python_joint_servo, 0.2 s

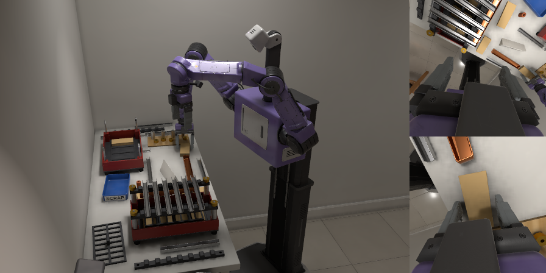R joints 147 12 -45 137 73 -39 -156, 275 -405 908, 12 23 -96, 88 -48 0, 67. L joints 156 -6 34 64 28 -113 70, 489 20 1283, 0 0 -100, 0 -100 0, 94. Torso joints 780. Base. Camera 1119 1344 1975, -43 -78 -46, -87 49 -1
right.servo_j([2.571, 0.207, -0.789, 2.389, 1.282, -0.685, -2.730])
right.gripper.move(0.067)
left.servo_j([2.723, -0.104, 0.598, 1.122, 0.497, -1.974, 1.230])
left.gripper.move(0.094)
torso.move(0.780)
base.move(0.000, 0.000, 0.000)

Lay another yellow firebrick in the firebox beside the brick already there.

right.gripper.move(0.027)
